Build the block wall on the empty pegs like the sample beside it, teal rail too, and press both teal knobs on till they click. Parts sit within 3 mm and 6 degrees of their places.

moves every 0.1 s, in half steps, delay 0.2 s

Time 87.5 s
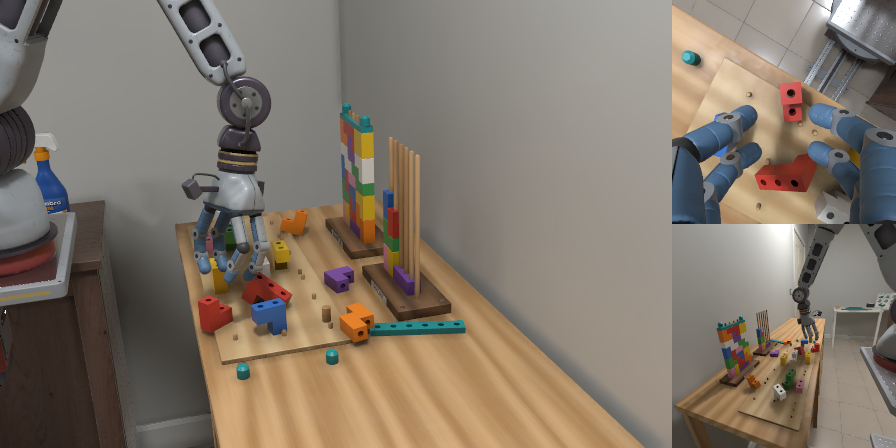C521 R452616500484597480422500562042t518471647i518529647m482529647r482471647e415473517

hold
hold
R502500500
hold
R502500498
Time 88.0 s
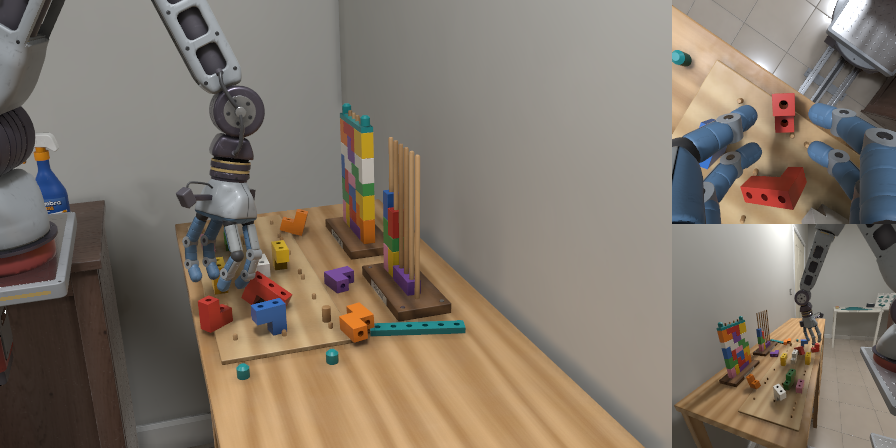C521 R452617500484597480422500562042t518471647i518529647m482529647r482471647e415474517

R502500498
hold
hold
hold
R496516501500498500500t500501500i500498500m500499500r500501500
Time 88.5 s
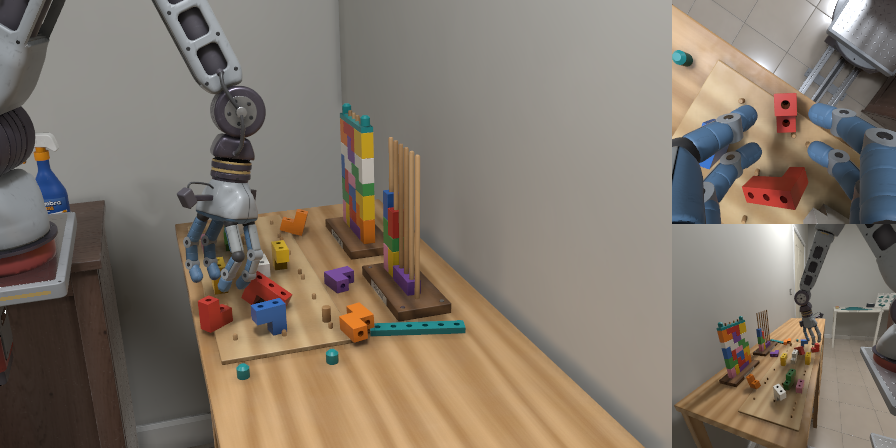C521 R452617500484597480422500562042t518471647i518529647m482529647r482471647e416474517

R492534499500496500500t500504499i500493498m500493498r500507498
R489554493t500502500i500498500m500498500r500502500
R491558489t500502499i500497499m500497499r500503499
R493548491t500501500i500502500m500501500r500499500
R495528495i500501500r500499500
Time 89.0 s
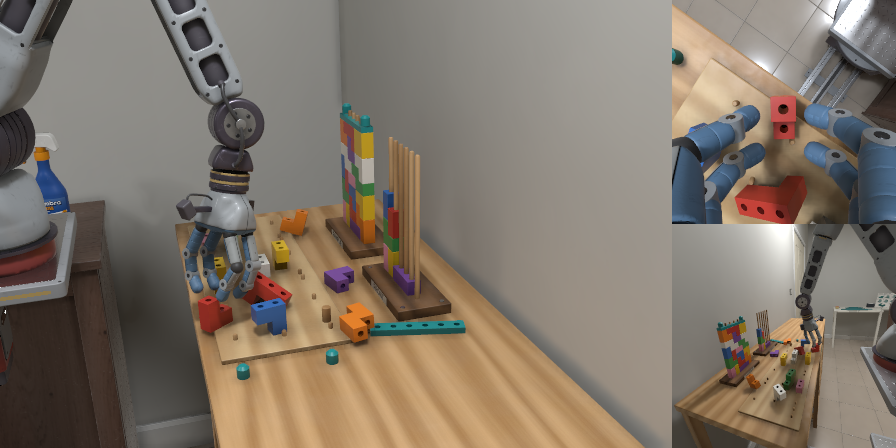C521 R451624499484597480421500561036t518473646i518525646m482526646r482475646e423478515

Rm500501501
hold
hold
R500500500
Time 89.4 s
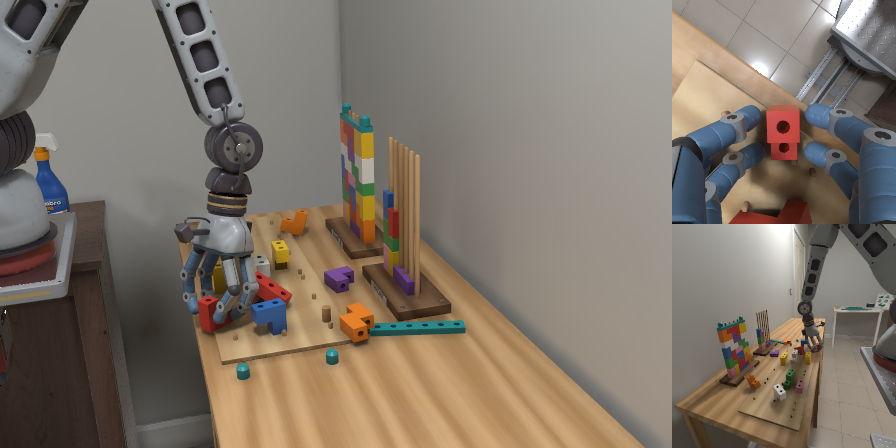C521 R450629498484597480421500561036t518474646i518526646m482526647r482474646e425481514

hold
hold
hold
R498500500
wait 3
Rt500503500i500497500m500496499r500503500
Rt500504500i500495500m500494499r500504500
Rt500504500m500495500
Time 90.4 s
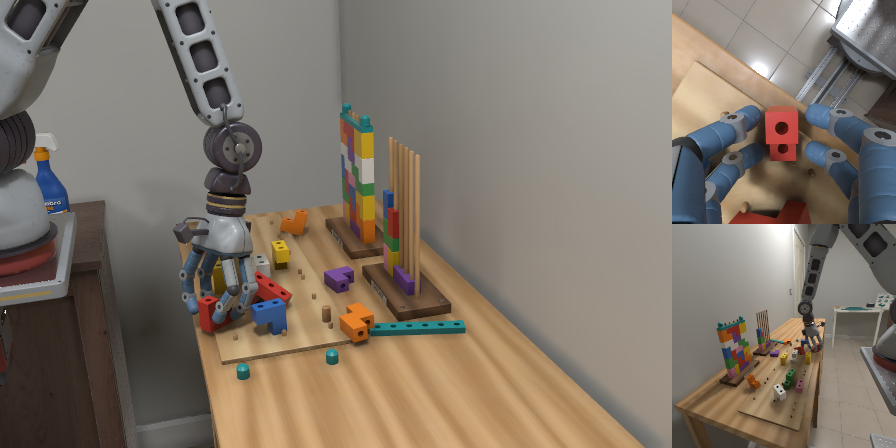C521 R450629498484597480421500561034t518475646i518525646m482525647r482475646e425480514

Rt500504500i500495500m500496500r500504500
Rt500504500i500496500m500496500r500504500
Rt500504500i500496500m500495500r500504500
Rt500504500i500495500r500504500
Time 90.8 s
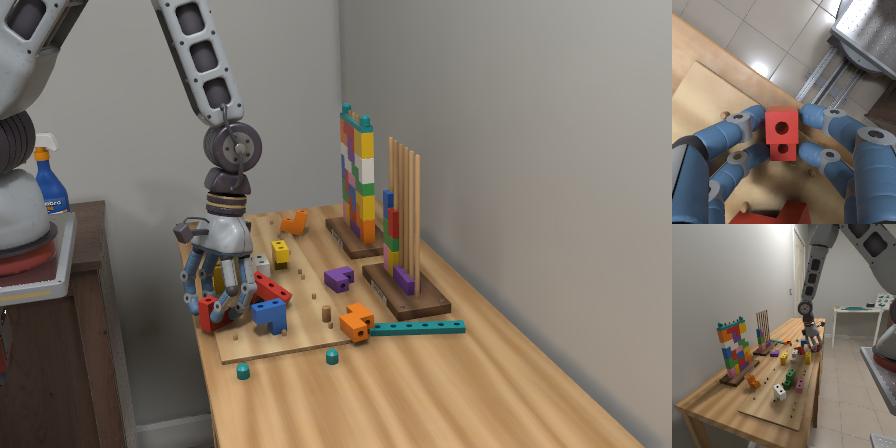C521 R450629498484597480421500561022t518481646i518519646m482519646r482480646e425480514

Rt500499500i500501500m500499500r500504500
Rt500503499i500494498m500495498r500505498
Rt500508497i500488495m500489495r500511496
Rt500512496i500483493m500483493r500515494
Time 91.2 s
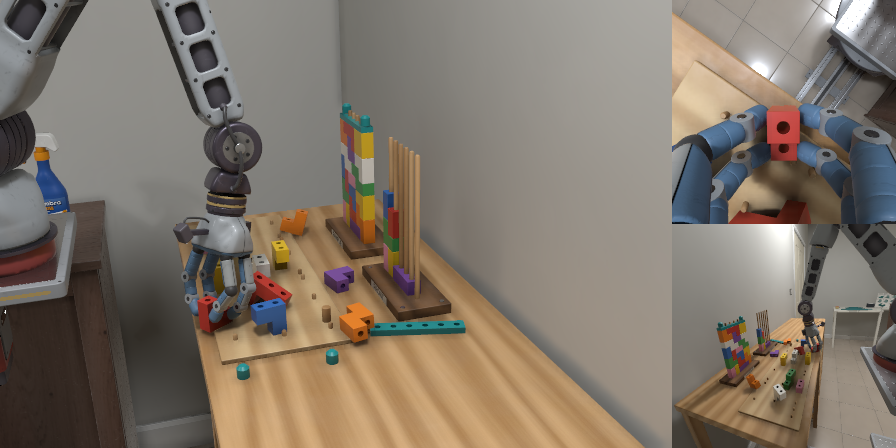C521 R450629498484597480421500561021t518481646i518518647m482518647r482482646e425480514

Ri500484494
R500488500m500485495
R500466500
R511440505500504498500
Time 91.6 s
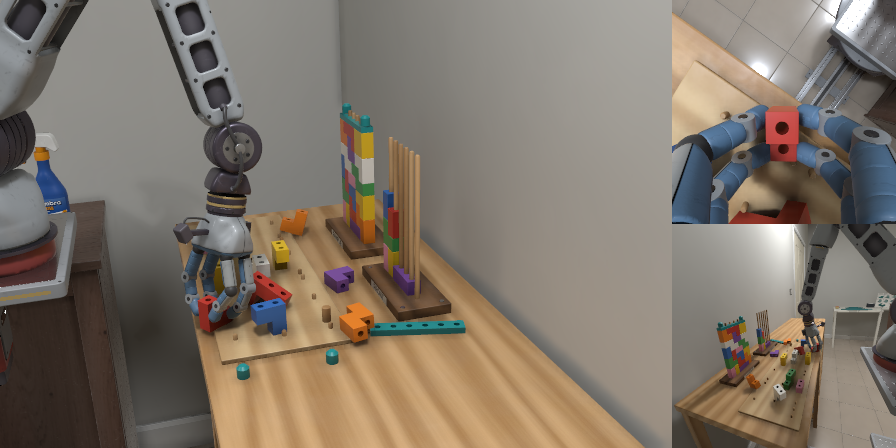C521 R450629498484597480421500561018t518483646i518517646m482516646r482482646e425480514

R530418510500510498500
R551410518501524494500
R565412522503542492500
R574422525505556489500
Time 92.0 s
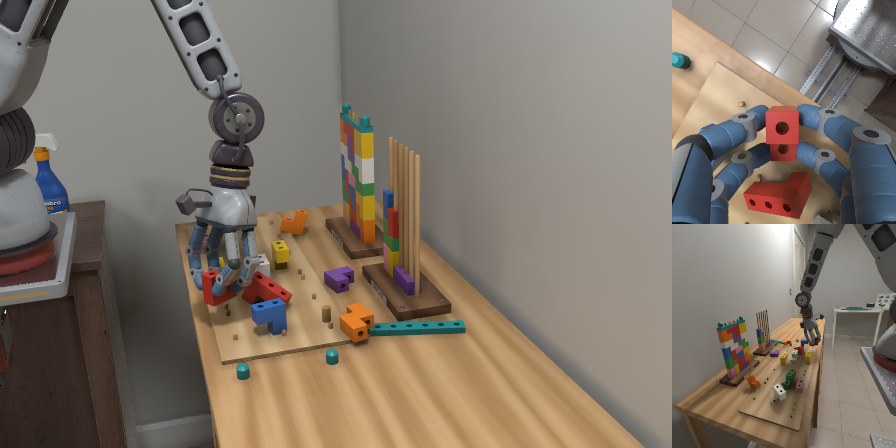C521 R456612501485597481428502569018t518483646i518517646m482516646r482482646e414473516

R576430524505564489500
R576438524505568489500
R574444523505570491500
R572448523505570493500
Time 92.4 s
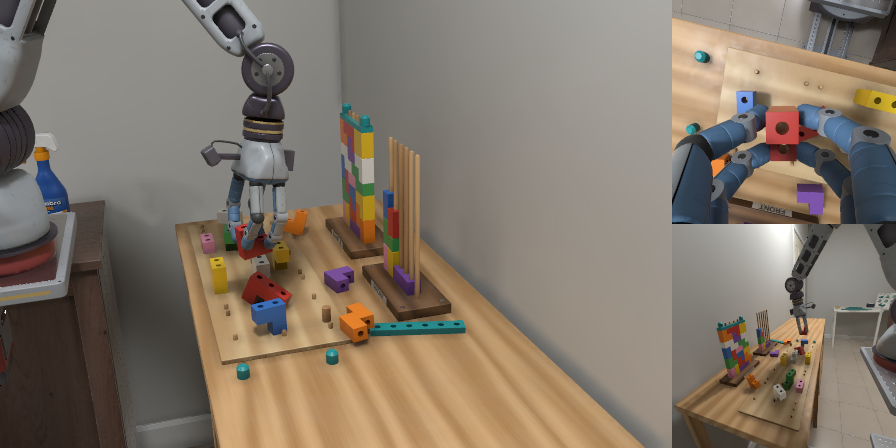C521 R470600505486598489460504591018t518483646i518517646m482516646r482482646e411471517

R569448521505568493500
R569450521505568495500
R567452521508568497500
R567452521508568499500
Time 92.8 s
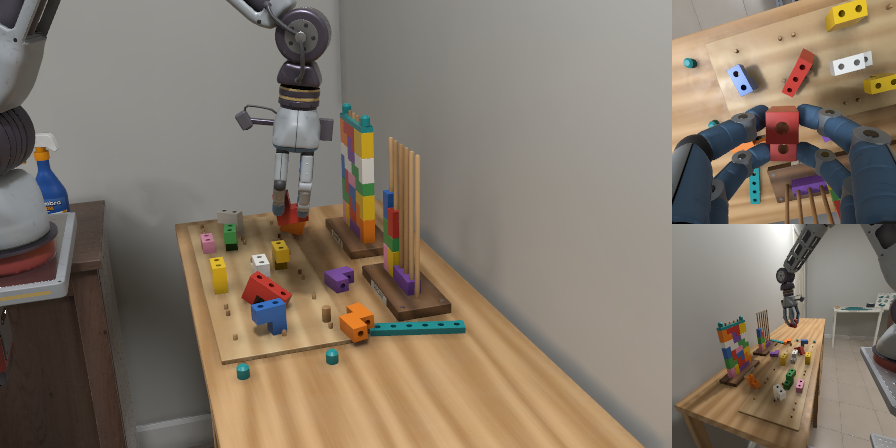C521 R486588511488599500513501599018t518483646i518517646m482516646r482482646e414473517

R567450521508568501500
R569450521506570503500
R572450523507570505500
R574448525509568505500
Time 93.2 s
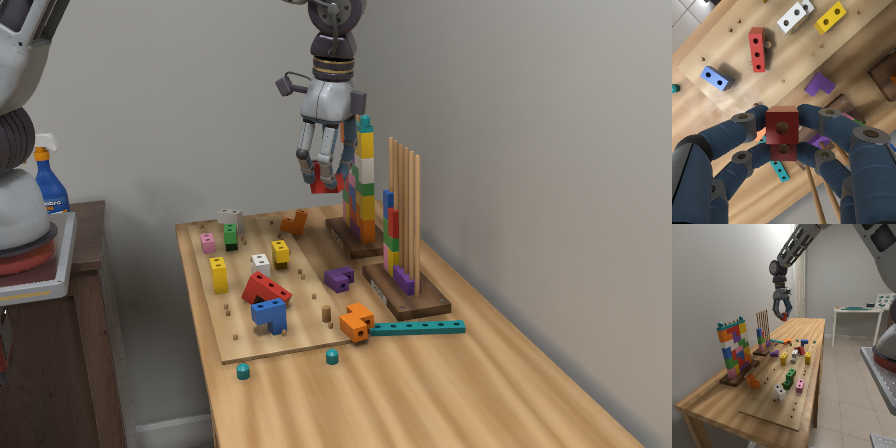C521 R498579515489599509552497585018t518483646i518517646m482516646r482482646e419476516

R578446524509568507500
R580442526509566509500
R584442527509562509500
R576458524507550507500
